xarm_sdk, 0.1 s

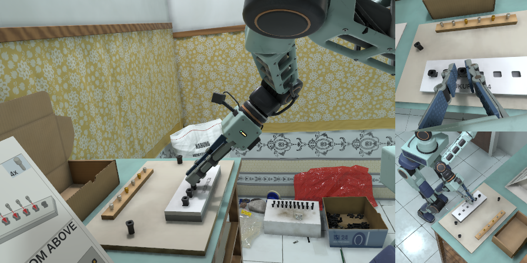R 480 -198 74, 74 -1 -67, -2 -100 0, 20. Base. Camera 456 513 396, 1 -96 -29, -99 2 -11
arm.set_servo_cartesian([479.9, -198.0, 74.1, -179.9, -48.0, -1.1])
arm.set_gripper_position(121)
base.move(0.0, 0.0, 0.0)

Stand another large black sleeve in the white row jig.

arm.set_servo_cartesian([479.9, -198.0, 68.1, -179.9, -48.0, -1.1])
arm.set_gripper_position(0)
base.move(0.1, 0.0, 0.0)
